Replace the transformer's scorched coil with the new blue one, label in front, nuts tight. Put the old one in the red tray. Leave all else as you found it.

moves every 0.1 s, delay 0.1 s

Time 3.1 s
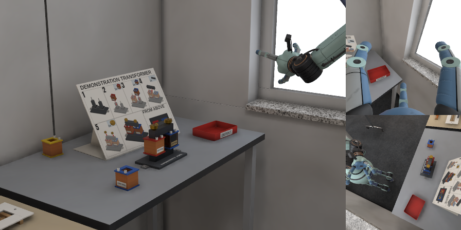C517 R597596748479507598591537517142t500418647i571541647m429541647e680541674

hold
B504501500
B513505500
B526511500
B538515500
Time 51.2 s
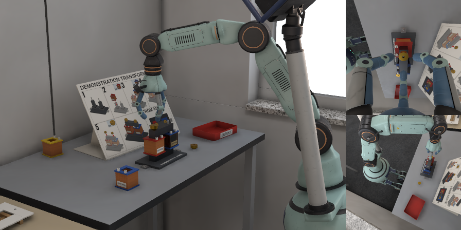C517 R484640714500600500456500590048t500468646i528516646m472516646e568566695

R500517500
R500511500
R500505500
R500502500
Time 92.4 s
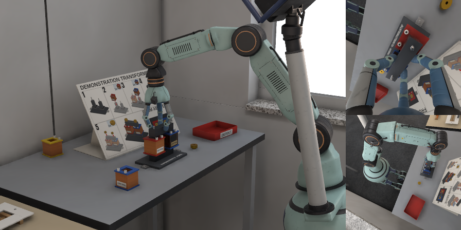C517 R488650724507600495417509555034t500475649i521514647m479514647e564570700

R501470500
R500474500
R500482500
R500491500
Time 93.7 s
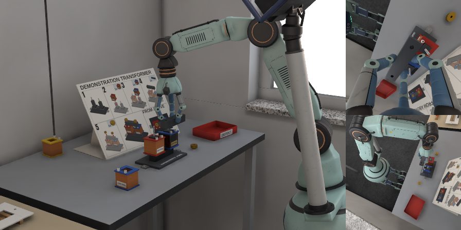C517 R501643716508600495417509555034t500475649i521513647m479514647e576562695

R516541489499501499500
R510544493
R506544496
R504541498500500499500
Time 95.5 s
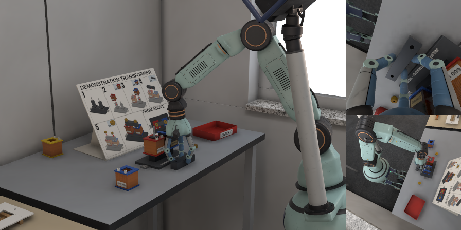C517 R508678711509599494418511556039t500472649i523515647m477516647e571565696

R500466501503500504500t500480497i522511499m479510499
R499459504506500508500t500489498i512506499m488506499
R496455509507500511500i503501500m497501500
R493454515508500512500
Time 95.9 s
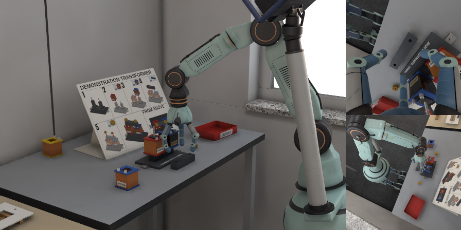C517 R508664712502600498417503555084t500451647i543525646m457525646e580560694

R490457522509500513500
R488461527510500513500
R486468529509500512500
R486478528508500511500
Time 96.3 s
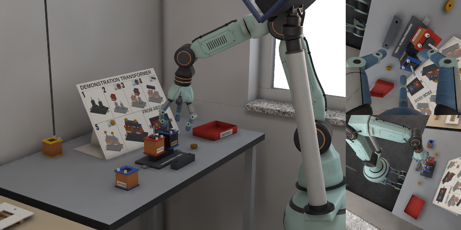C517 R503645721483598511419479554082t500451646i543524647m458524647e592555690

R489494522506500509500t500501500
R494508514505500506500
R497514507503500503500
R499514502
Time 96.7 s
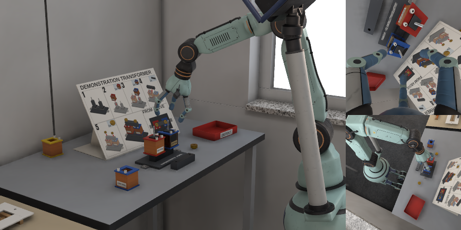C517 R498641731470593520422464552082t500451646i542524647m458524647e594555690

R500508500
R501503499
hold
R500500500
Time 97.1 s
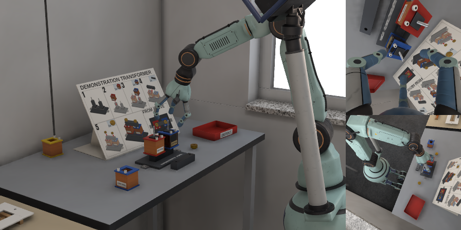C517 R497645731469593520423463551082t500451646i542524647m458524647e593555691

R500501500
R500508500
R500515500500500501500
R500522500
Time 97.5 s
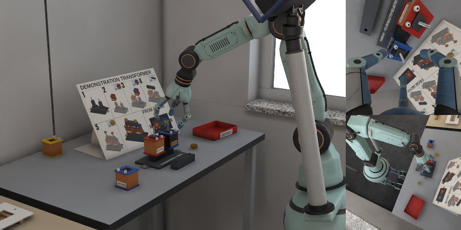C517 R497647731469593520423463551082t500451646i542524647m458524647e592555691

R501527500
R500527500
R500524500
R500518500
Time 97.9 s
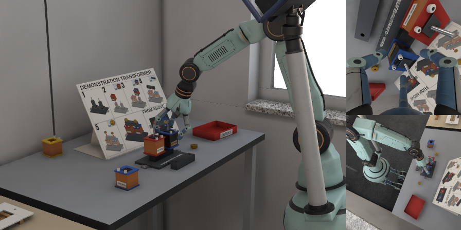C517 R497660731469593520423463552082t500451646i542524647m458524647e587557693

R500511500
R500505500
hold
hold
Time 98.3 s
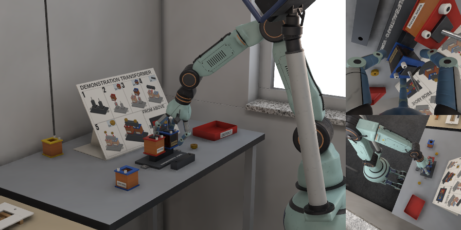C517 R497663731468593520423462551082t500451646i542524647m458524647e586557693

Rt500505500i496498500m504498500
hold
Rt500505500i496498500m504498500
Rt500505500i496498500m504498500
Rt500505500i496498500m504498500
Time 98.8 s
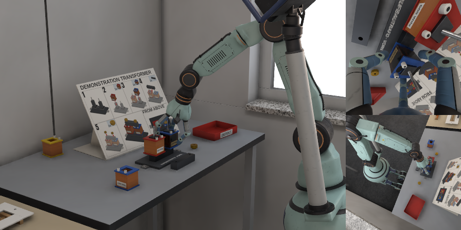C517 R497663731468593520423462551073t500457647i539522647m461522647e586557693

Rt500505500i496498500m504498500
Rt500505500i496498500m504498500
Rt500505500i496497500m504497500
Rt500505500i496497500m504497500
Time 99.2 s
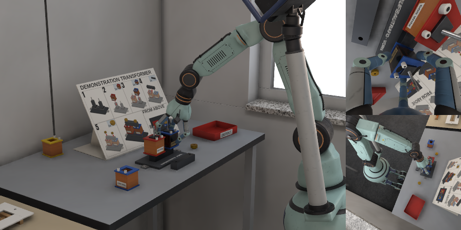C517 R497663731468593520423462551062t500463647i534520647m466520647e586557693

Rt500505500i496497500m505497500
Rt500505500i499500500m500501500
Rt500505500m500501500
Rt500505500
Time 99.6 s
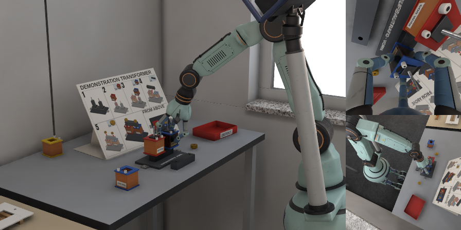C517 R497662731468593520423462551055t500469647i533518647m467519647e586557693

Rt500505500
Rt500506498i489494497m511494497
Rt500513494i479488492m521488492
R500499500t500519491i472484488m529484488
R500490500i473486488m527486488
R500479500m527487489
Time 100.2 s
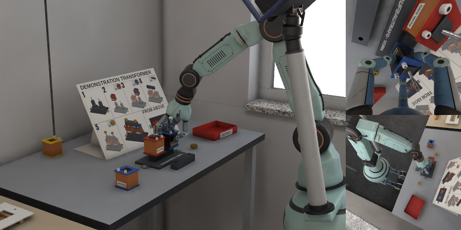C517 R497663731469593520423463552048t500474646i531516646m468517646e586557693

R500470500i473489489m527488489
R500466500
R500464500
R500465500
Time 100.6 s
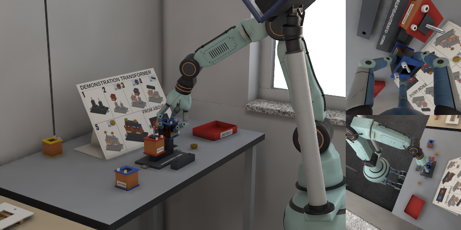C517 R498651731469593520423463552047t500474645i530515646m469516646e591556691

R500466500
R501466501500501500500
R505470508500505500500
R511476517499510499500m528489488
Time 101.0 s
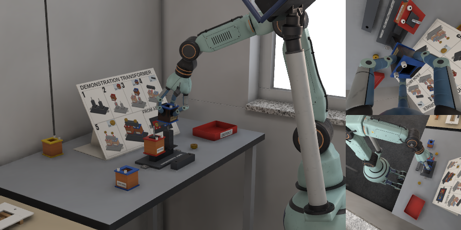C517 R498636731469593520423463552047t500475645i530516646m469516646e596554689

R519485528498513498500
R525493536498515499500i472489488
R528499540499516499500
R528504539500516499500
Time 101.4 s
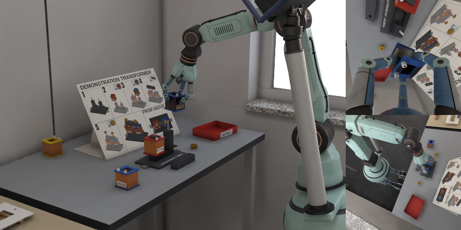C517 R505629743474594523433465566047t500476645i531516646m469516646e597554689

R528507539500516498500
R528509539500516499500
R528511540500516499500t500515493i472490488m529490488
R527512539501516499500
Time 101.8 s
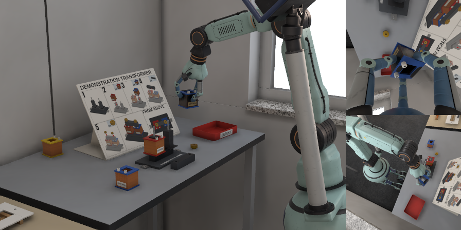C517 R517632761482594527451467581047t500476645i530516646m469516646e596554691

R527513538501516499500
R527515538501516499500
R526518538502516500500
R525520537503516500500t500514494i471490488
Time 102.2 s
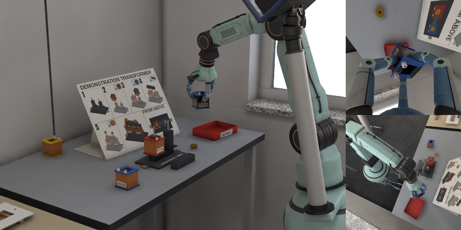C517 R529638778490595531471468590047t500476645i530516646m469517646e592556696

R525523535503516500500
R523526532503516500500
R518530526503515500500
R512530518502512500500
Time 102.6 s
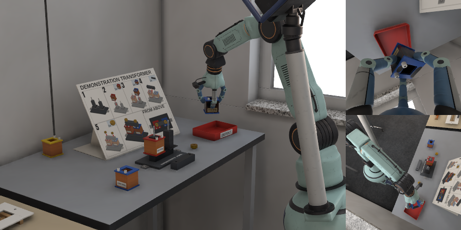C517 R540649794497594535493465593047t500476645i530516646m469517646e588559705

R506524509502508500500
R502516502502504500500
R500507499t500513495i471491488
hold
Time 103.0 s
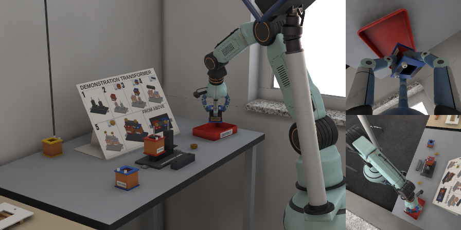C517 R543659799502593537506463593047t500476645i530516646m469517646e585563710

hold
R497507495498499500500
R496514490495499500500
R497519493i471492488m529491488
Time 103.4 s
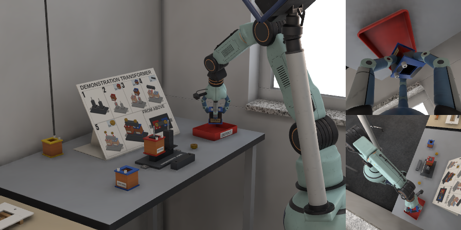C517 R543661798502593536505464593047t500476645i530516646m469517646e584563711

R499521497498499500500
R500518499
R500513500
R500506500
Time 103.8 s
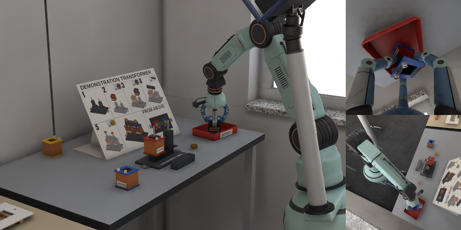C517 R542670796502595532504468595047t500476645i530517646m469517646e582565714

hold
Rt500511495m530492488
hold
R500500500t500509497i479491492m523493492
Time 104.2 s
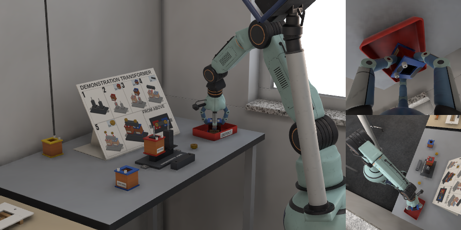C517 R542672796501595532504468594047t500476645i530517646m469517646e581566714

Rt500503499i492498498m508497498
Rt500499500i501501500m499500500
Rt500497500i502502500m497501500
Rt500495500i503502500m496502500
R500501500500499499500t500476501i514509500m486509500
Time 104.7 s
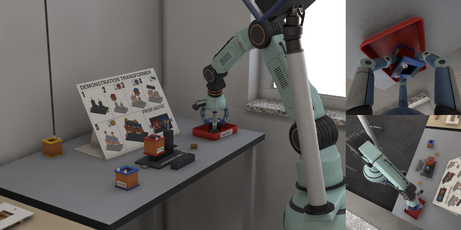C517 R542672796501595532504467594052t500474645i533518646m466518646e581566714

R500499500t500479501m488508500
R500489500i508505500m494504500
R500478500i500501500m501500500
R500471500i498499500
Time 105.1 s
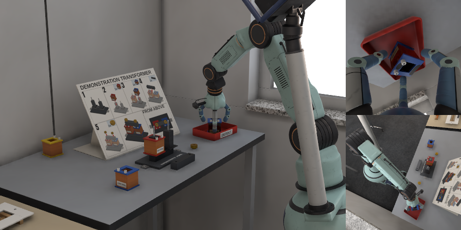C517 R542669796502595532503467595084t500453646i544525646m455525647e582565714

R499467498500499501500
R495468490499496504500
R490470480498494507500
R483475470498491508500
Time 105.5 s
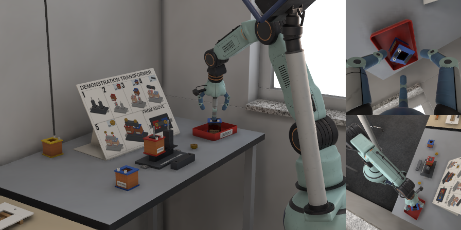C517 R541655793497595532501468595082t500452646i543525646m457524647e586561708

R478480462498490509500
R476485459498490508500
R475488458498490508500
R474491457498490507500
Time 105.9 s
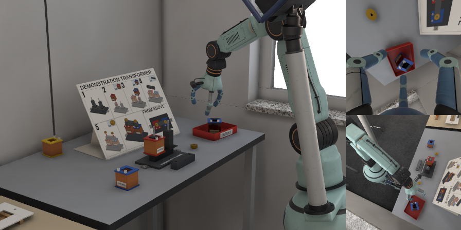C517 R531646776481594528491470595082t500452646i543525646m457524647e593556697

R474492456498490506500
R474493456499490505500
R474494456499490504500
R473495456499491503500
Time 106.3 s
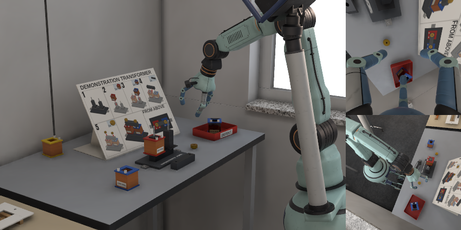C517 R520643757469592523479470593082t500452646i543525646m457524647e598553689

R473496456499491503500
R473496455499491502500
R474496455500491501500
R474497456500491500500
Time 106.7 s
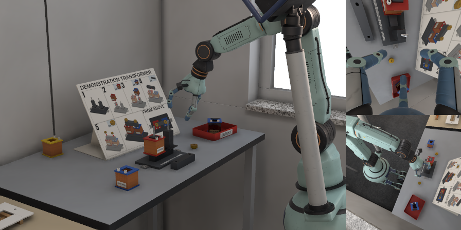C517 R508640737464591519468469590082t500452646i543525646m457524647e602552686

R473498456499491499500
R472499456499491498500
R472499457500491497500
R473499456500491496500
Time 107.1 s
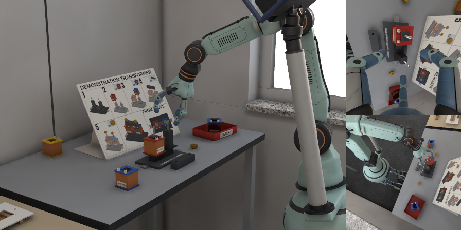C517 R497639718464592514456470584082t500452646i543525646m457524647e600553688

R473499456499491496500
R473500456499491495500
R473501456499491494500
R472502456498492493500
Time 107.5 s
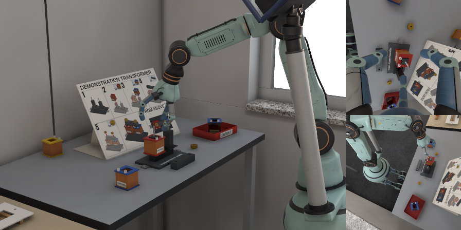C517 R486639698470595510443473578082t500452646i543525646m457524647e590555689

R472503457498492492500
R473505457498491491500
R473507456498491491500
R473510457498491490500
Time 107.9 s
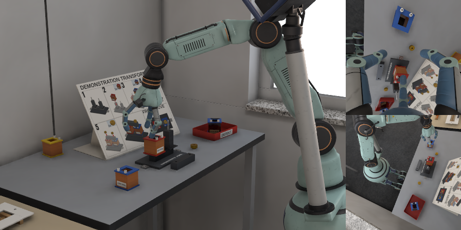C517 R474641678481598505430483570082t500452646i543525646m458524647e573562685

R474514460498491489500
R479520468497492489500
R485524478497494491500
R493521490498497495500
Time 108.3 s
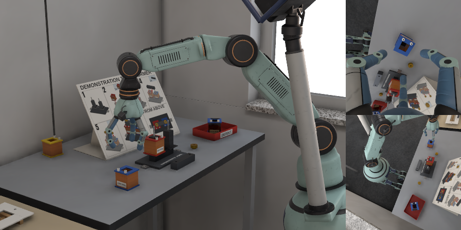C517 R465648662497600501421497561082t500452646i543525646m458524647e554575678

R498516497
R500509500
hold
hold
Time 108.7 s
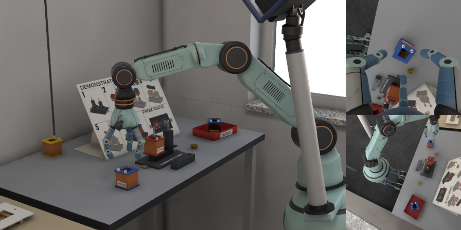C517 R464654660500600500420500559082t500452646i543525646m458524647e549580676

hold
R501507502
R501516503
R501523502
R501526501
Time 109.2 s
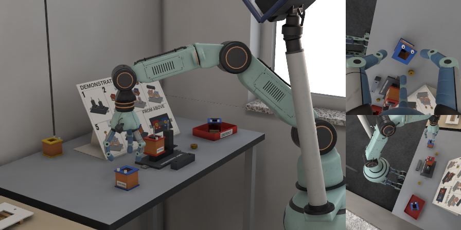C517 R464657661500600500420500560082t500452646i543525646m458524647e548580677

R500527501
R500525500
R500518500
R500511500500500501500
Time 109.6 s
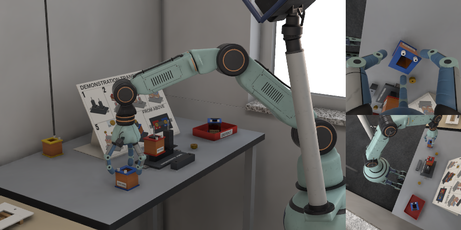C517 R464668661500600500420500560082t500452646i543525646m458524647e547582677

hold
R500501500
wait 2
Rt500505500i496497500m504498500
hold
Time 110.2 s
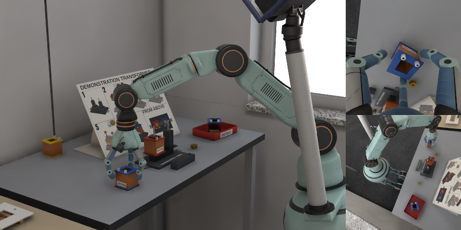C517 R464671661500600500420500560082t500452646i543525646m458524647e546583677

Rt500505500i496498500m504498500
Rt500505500i496498500m504498500
Ri496498500m504497500
Rt500504500i496498500m504497500
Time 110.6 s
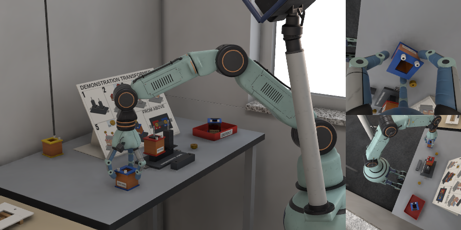C517 R464671661499600500420500560071t500458646i538522646m462522647e546583677

Rt500504500i496498500m504497500
Rt500504500i496498500m505498500
Rt500504500i496498500m505498500
Rt500504500i499500500m505498500
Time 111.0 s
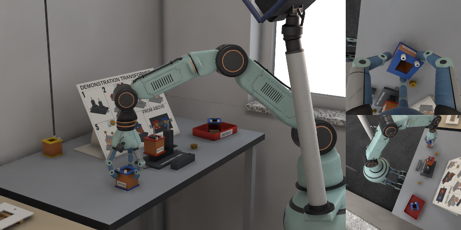C517 R464671661499600500420500560061t500463646i534520647m466519647e546583677

Rt500504500i501500500m501500500
Rt500504501
Rt500504501
Rt500505500i499500500
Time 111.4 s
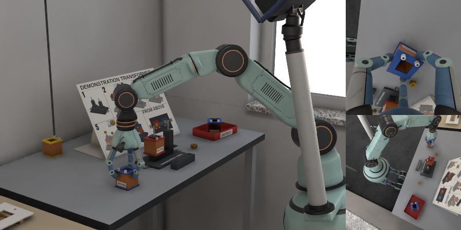C517 R464671661499600500420500560057t500468647i535520647m468518647e546583677

Rt500504499i495498499m505497499
Rt500511496i485492496m516491495
Rt500518492i476486491m525485489
Rt500520491i473485489m527485487
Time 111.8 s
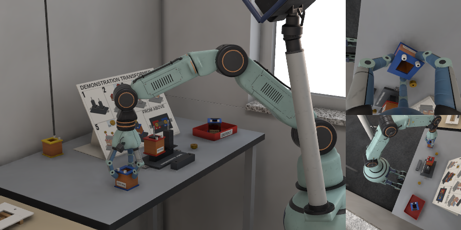C517 R464671661500600500420500560051t500472646i533518646m470517647e546583677

R500495500501499501500m527487488
R500486500501498502500t500515494i473489490m527489489
R502476502501494505500t500515494
R504469506502489509500
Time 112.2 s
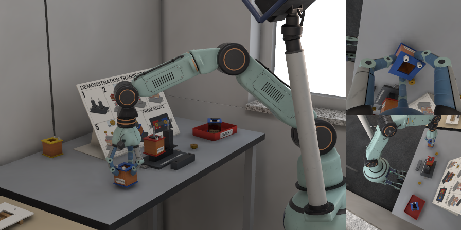C517 R464668661497600501418497557047t500475645i532516646m470515646e547581677

R507467511503485512500
R510467517504483512500
R513468523506481511500t500514494i472490489m528489488
R514470528507481511500
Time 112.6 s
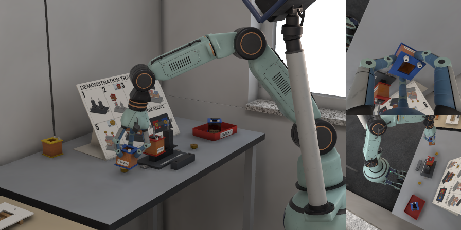C517 R467654668479598503409480536047t500476645i532516646m470515646e560570680

R516472532507480509500
R518472535508479507500
R518473537509478505500i472490489m528490488
R519475539509478503500
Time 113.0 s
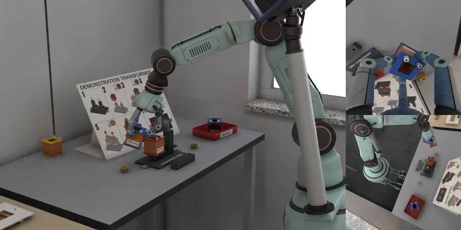C517 R474642682465594505406465503047t500476645i532517646m470515646e577560686

R519476541509478500500
R519478541509479497500i471491489m529491488
R519479542508478495500
R519481543507478493500
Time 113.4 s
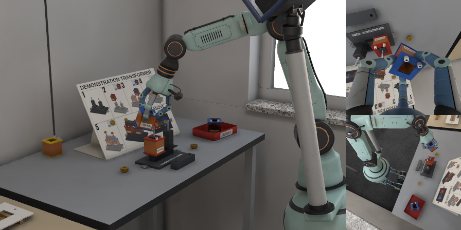C517 R483631703465593505412468464047t500476645i532517646m470516646e590556689

R519483542506478491500
R517486540505479489500t500512495
R516490539504480488500
R516495537503481487500
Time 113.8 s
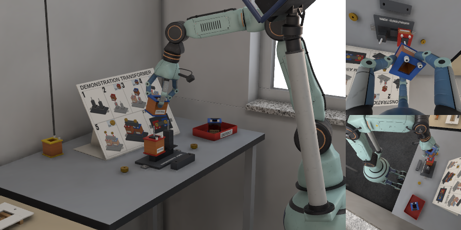C517 R490625719476597502423482438047t500476645i532517646m470516646e589556691

R514502533502483487500
R511510527501485487500
R507515518500488488500i471491489m530492488
R502515508500492492500
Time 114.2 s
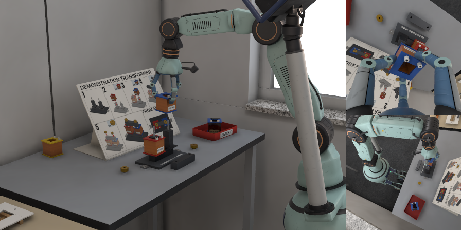C517 R496628732494600501439497421047t500476645i532517646m470516646e581560696

R500511503500495496500
R501507500500498498500t500511496i471492489m529492488
R501503500
R500501500
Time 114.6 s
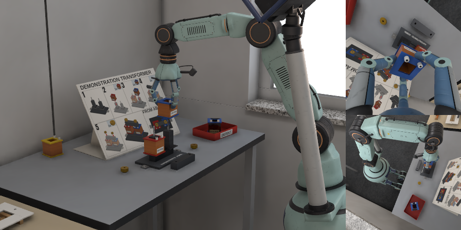C517 R496632733500600500444500417047t500476645i532518646m471516646e576563698

hold
R500500500
Rt500509496
hold
Rm529493488
